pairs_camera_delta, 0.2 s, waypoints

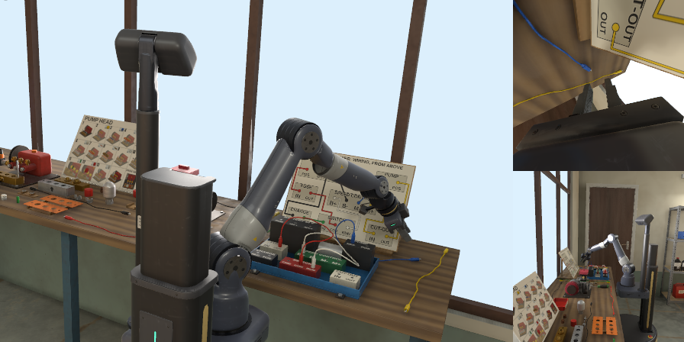R 480 201 1600, 57 69 45, 12 -61 78, 25. Base. Camera 674, 7 -96 -26

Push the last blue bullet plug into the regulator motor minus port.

position x=+22 y=+27 z=+11 rotation rx=-12.6 ry=-8.6 rz=-9.7 | base forward=+0 left=+0 turn_left=+0.0
